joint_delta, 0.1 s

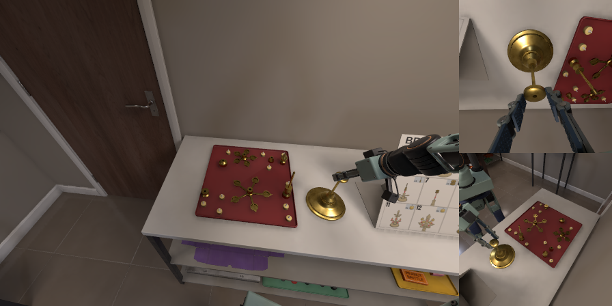R joints 51 26 41 120 16 19 -67, 546 -43 196, 44 26 -86, -58 82 -5, 43. Torso joints 408. Camera -4 166 727, 66 27 -70, 38 -93 0

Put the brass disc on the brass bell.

R497513497503497486497491
